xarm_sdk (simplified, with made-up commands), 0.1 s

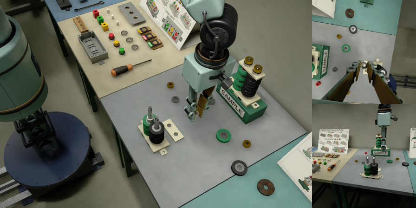R 542 -604 185, -7 -2 -100, -100 0 7, 25. Camera 159 -1014 970, 29 52 -81, 87 -49 0
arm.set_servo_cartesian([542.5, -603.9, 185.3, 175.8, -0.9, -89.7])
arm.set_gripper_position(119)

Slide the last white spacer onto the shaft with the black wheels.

arm.set_servo_cartesian([492.6, -580.5, 198.3, 173.4, -0.1, -90.2])
arm.set_gripper_position(79)
